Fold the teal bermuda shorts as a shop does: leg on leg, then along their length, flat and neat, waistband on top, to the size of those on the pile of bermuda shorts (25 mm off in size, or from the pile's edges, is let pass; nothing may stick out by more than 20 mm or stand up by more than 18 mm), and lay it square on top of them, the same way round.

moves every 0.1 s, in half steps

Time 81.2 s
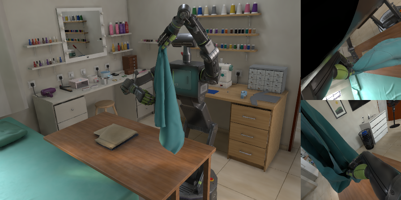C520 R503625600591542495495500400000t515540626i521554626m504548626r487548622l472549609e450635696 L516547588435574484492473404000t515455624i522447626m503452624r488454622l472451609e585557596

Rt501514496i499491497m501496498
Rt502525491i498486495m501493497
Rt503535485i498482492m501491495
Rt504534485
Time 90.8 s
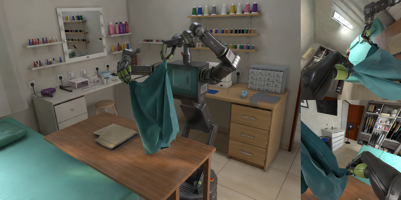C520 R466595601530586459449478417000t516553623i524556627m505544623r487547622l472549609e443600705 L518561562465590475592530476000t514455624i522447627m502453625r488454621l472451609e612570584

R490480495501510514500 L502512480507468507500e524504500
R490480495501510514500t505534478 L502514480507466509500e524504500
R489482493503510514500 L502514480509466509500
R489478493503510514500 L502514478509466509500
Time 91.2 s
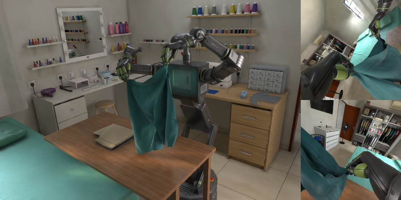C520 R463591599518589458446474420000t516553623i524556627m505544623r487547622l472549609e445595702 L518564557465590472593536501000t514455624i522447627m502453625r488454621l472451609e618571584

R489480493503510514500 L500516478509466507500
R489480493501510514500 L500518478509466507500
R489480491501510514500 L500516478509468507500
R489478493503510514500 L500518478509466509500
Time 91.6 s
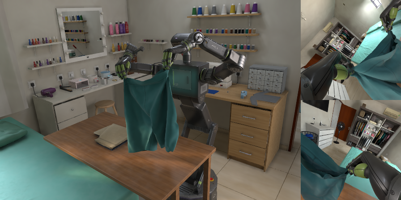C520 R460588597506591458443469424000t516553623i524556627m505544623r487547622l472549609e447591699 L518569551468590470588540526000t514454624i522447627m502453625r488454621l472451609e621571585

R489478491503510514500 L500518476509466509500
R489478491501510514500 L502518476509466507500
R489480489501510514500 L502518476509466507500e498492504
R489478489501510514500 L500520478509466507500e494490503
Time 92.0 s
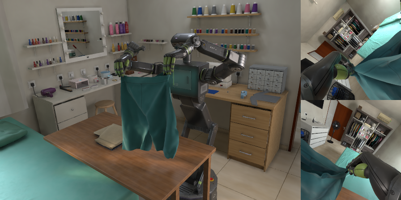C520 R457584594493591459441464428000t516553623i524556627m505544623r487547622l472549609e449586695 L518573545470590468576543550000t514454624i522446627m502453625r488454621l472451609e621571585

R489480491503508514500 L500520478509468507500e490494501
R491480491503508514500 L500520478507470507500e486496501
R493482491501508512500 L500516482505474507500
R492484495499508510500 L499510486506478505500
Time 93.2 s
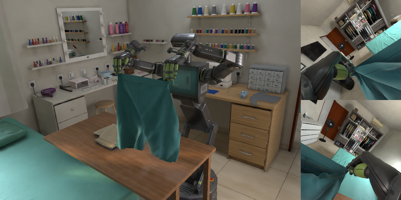C520 R454579590480590462441458431000t516553622i524556627m505544623r487547622l472549609e453581690 L518579539473590467557543570000t514454624i522447627m502453625r488454621l472451609e618569585

hold
hold
hold
hold
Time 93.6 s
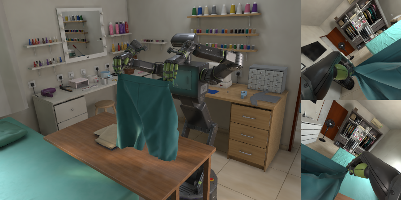C520 R454579590480590462441458431000t516553622i524556627m505544623r487547622l472549609e453581690 L518579539473590467557543570000t514454624i522447627m502453625r488454621l472451609e618569585

hold
hold
hold
hold
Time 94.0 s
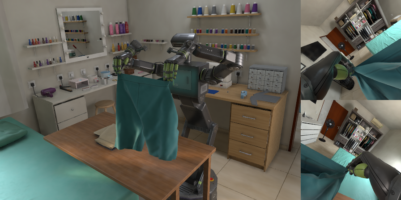C520 R454579590480590462441458431000t516553622i524556627m505544623r487547622l472549609e453581690 L518579539473590467557543570000t514454624i522447627m502453625r488454621l472451609e618569585

hold
hold
hold
hold
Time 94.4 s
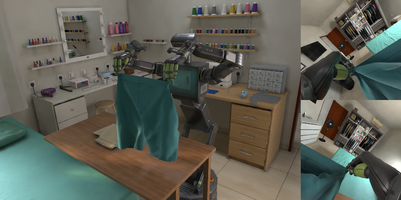C520 R454579590480590462441458431000t516553622i524556627m505544623r487547622l472549609e453581690 L518579539473590467557543570000t514454624i522447627m502453625r488454621l472451609e618569585

hold
hold
hold
hold
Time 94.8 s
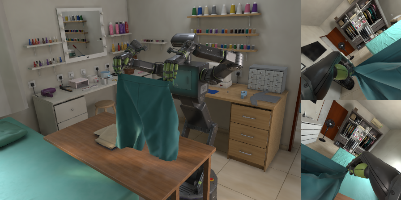C520 R454579590480590462441458431000t516553622i524556627m505544623r487547622l472549609e453581690 L518579539473590467557543570000t514454624i522447627m502453625r488454621l472451609e618569585

hold
hold
hold
hold
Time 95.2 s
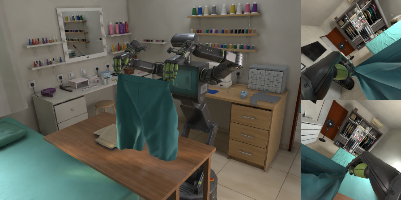C520 R454579590480590462441458431000t516553622i524556627m505544623r487547622l472549609e453581690 L518579539473590467557543570000t514454624i522447627m502453625r488454621l472451609e618569585

hold
hold
hold
hold
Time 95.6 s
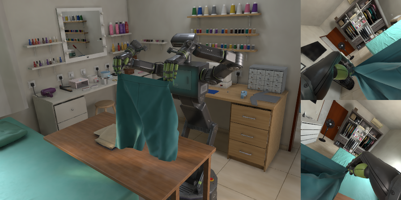C520 R454579590480590462441458431000t516553622i524556627m505544623r487547622l472549609e453581690 L518579539473590467557543570000t514454624i522447627m502453625r488454621l472451609e618569585

hold
hold
hold
hold
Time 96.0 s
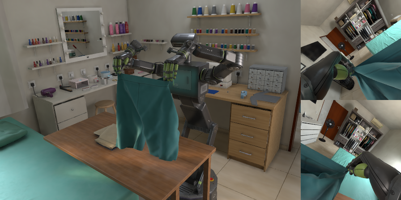C520 R454579590480590462441458431000t516553622i524556627m505544623r487547622l472549609e453581690 L518579539473590467557543570000t514454624i522447627m502453625r488454621l472451609e618569585

hold
hold
hold
hold
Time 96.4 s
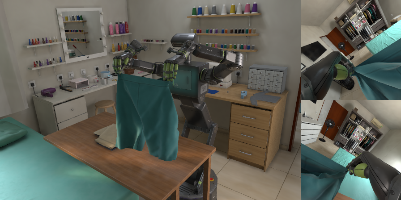C520 R454579590480590462441458431000t516553622i524556627m505544623r487547622l472549609e453581690 L518579539473590467557543570000t514454624i522447627m502453625r488454621l472451609e618569585

hold
hold
hold
hold
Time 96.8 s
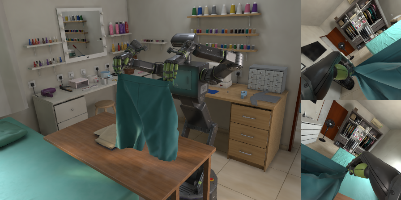C520 R454579590480590462441458431000t516553622i524556627m505544623r487547622l472549609e453581690 L518579539473590467557543570000t514454624i522447627m502453625r488454621l472451609e618569585

hold
hold
hold
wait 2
R496498502 L500498496
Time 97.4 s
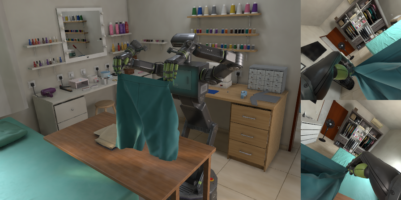C520 R454579590480590462441458431000t516553622i524556627m505544623r487547622l472549609e453581690 L518579539473590467557543570000t514454624i522447627m502453625r488454621l472451609e618569585

R492498497498500502500 L497498492
R487500491498500504500 L493500485498500502500
R481502484498502504500 L490500481496500502500
R478502476498502504500 L485500472496498504500
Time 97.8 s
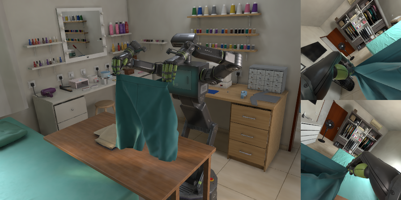C520 R452579587478589461441456432000t516553622i524556627m505544623r487547622l472549609e454582688 L516580536472590466557544570000t514454624i522447627m502453625r488454621l472451609e616570585

R475502469497500506500 L481500466496498504500
R473502467495500508500 L478502462494500503500
R471504465495502508500 L476502459493500505500e472504495
R469504465495502508500 L476502459493498505500
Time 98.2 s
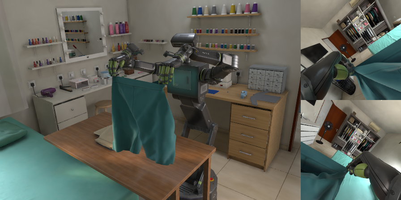C520 R447580579474587459443452433000t516553622i524556627m505544623r487547622l472549609e456583684 L511580528469588463555548568000t514454624i522447627m502453625r488454621l472451609e611571583

R469502465495500508500 L478500460493498505500
R469502465495500508500 L476502459494500503500
R471502465495502506500 L476502459494500503500
R471504465495502508500 L476502459491498505500
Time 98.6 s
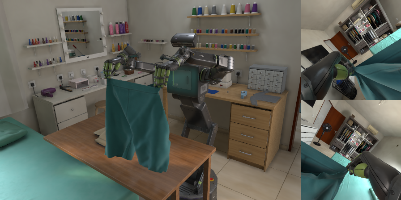C520 R441581570470585456446447435000t516553622i524556627m505544623r487547622l472549609e459584678 L505581519467585460554552566000t514454624i522447627m502453625r488454621l472451609e604573582

R469504465495502508500 L478502460491498505500
R469504465495500508500 L478502460493500505500
R469502465495500508500 L478500460493500505500
R471502467495502508500 L478500462493498505500
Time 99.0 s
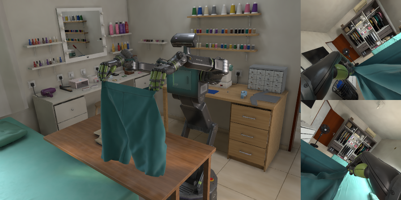C520 R435582561466582454448443436000t516553622i524556627m505543623r487547622l472549609e464585671 L499582510463582456552557564000t514454624i522447627m502453625r488454621l472451609e596576581

R473502469495502506500 L480502464494498503500
R477502474495500506500 L483502468494500503500
R480502482m500496498 L488500475496500504500
R485502490498502504500 L494500483
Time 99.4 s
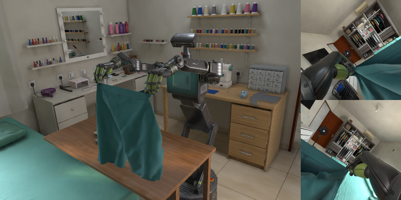C520 R431583553463580452450440438000t515554622i524556627m505540621r487547622l472549609e471585665 L494583503461580453550561562000t514454624i522447627m502453625r488454621l472451609e588579582

R490500497498502504500 L497498492496498502500
hold
L504496500
hold
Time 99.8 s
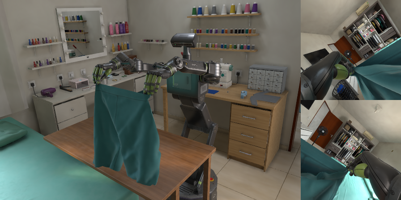C520 R430583552461579452451438438000t515554622i524556627m505540621r487547622l472549609e473585663 L493583501461579452549562561000t514454624i522447627m502453625r488454621l472451609e586580582

hold
hold
hold
R499504510 L508502505500500500500
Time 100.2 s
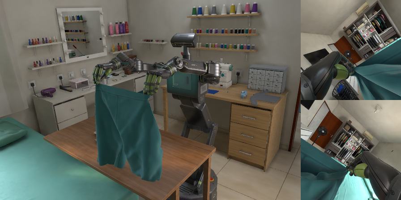C520 R430583552461579452451438439000t515554622i524556627m505540621r487547622l472549609e473585663 L493583501461579452549562561000t514454624i522447627m502453625r488454621l472451609e586580582

R501510514 L509508509e508498499
R504520519 L513516513
R508526523502500498500 L516522518500498498500
R513536527 L522534522502498498500
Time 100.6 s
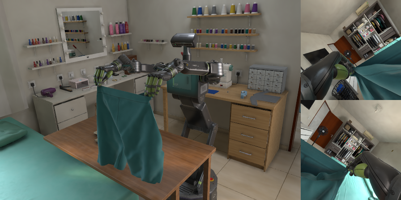C520 R431587554462579452451439438000t515554622i524556627m505540621r487547622l472549609e468587666 L495587503461579452550561561000t514454624i522447627m502453625r488454621l472451609e590579581

R517542532502502498500 L526540525502500498500
R519546536502502496500 L527542529502500498500
R520544536502500496500 L529542531502498496500
R522544538504500496500 L531540533502498496500
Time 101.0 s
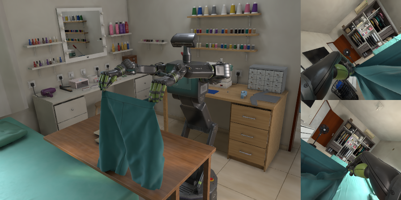C520 R436596559463580453450440437000t515554622i524556627m505540621r487547622l472549609e460592673 L499596509462580454550560562000t514454624i522447627m502453625r488454621l472451609e600581579

R524540541504500496500 L533538535504500496500
R526538543505500494500 L534536538504500496500
R528536545505502494500 L536534538505500494500e538506498
R530534545506502497500 L536534540505500494500e536504500
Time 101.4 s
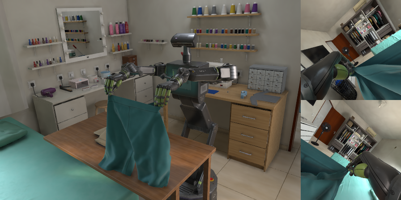C520 R442605567465583456448444436000t515554622i524556627m505540621r487547622l472549609e455595679 L506605517464582456552557564000t514454624i522447627m502453625r488454621l472451609e610584578

R529532547506500497500 L536532542505498494500
R529534547505500494500 L538532542507498495500
R531532547505500494500 L538530542507500495500
R531532547507502495500e486520523 L538530544505500494500
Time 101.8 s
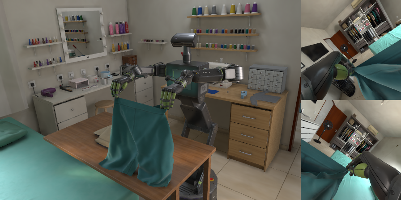C520 R449612576467585458447447434000t515554622i524556627m505540621r487547622l472549609e451597685 L513612526466585459553553566000t514454624i522447627m502453625r488454621l472451609e618586578

R531532547507502495500 L538532544505500494500
R531534547507500495500 L538532542505500494500
R531532547 L538532542505500494500
R531534547504500496500 L536532542505498494500e530510505
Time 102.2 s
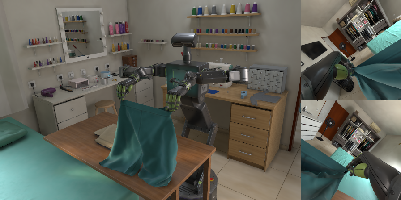C520 R456619585470587461446451432000t515554622i524556627m505540621r487547622l472549609e449600689 L520619535469587462555549567000t514454624i522447627m502453625r488454621l472451609e626589579

R530536545507502495500 L534534540507498495500e528510505
R528538543507502495500 L532536537507500495500e526512505
R526538541507500495500 L532538537507500495500e526514505
R526540541507500495500 L532540537507500495500e523510506
